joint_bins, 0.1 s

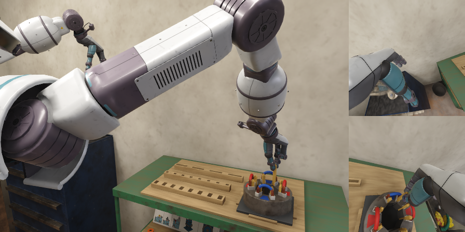R joints -20 130 -10 93 66 -24 92, 676 -712 175, 4 -4 -100, 76 -65 6, 0, tips 21 43 153, 24 69 155, 9 56 78. L joints 129 41 -80 88 -100 90 -134, 771 179 592, 0 0 -100, -100 0 0, 119, tips 21 14 152, 30 -130 154, 6 -130 154. Torso joints 528. Base. Camera -310 -597 582, 93 30 -20, 30 -95 -3

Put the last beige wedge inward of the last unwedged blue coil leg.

122 130 129 124 137 132 123 0 128 128 128 128 128 128 128 128 128 128 128 128 128 128 128 128 255 128 128 128 128 128 128 128 128 128 128 128 128 128
